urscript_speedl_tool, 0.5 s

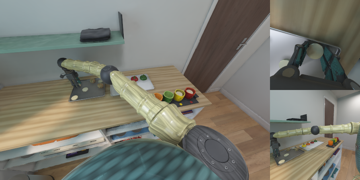R -572 599 668, 1 100 1, -22 -1 98, 50. Base. Head -29 45. Camera 1442, 0 71 70, 100 0 0

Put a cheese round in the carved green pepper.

speedl(in_tool([-0.076, -0.025, -0.083, 0.00, 0.00, 0.00]), a=5)
rq_move(154)
set_base([0.000, 0.000, 0.000])
set_head([0.00, 0.00])
